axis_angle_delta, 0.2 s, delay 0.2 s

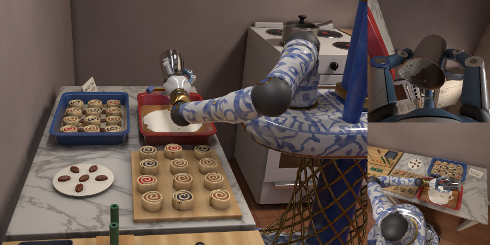R 423 -194 174, 0 -98 21, -50 18 85, 71, tips 0 -46 146, 38 23 146, -35 20 146. Base. Camera 605 1214 631, -14 -90 -41, -99 14 5

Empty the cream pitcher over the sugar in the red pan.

position: 0.0 0.0 0.0; rotation: -1.00 -0.04 0.06 0.1; gripper: 5.7; thumb: 0.0 2.7 -0.8; index: -3.1 -2.0 -1.2; middle: 3.5 -2.1 -1.6
base: 0.0 0.0 0.0
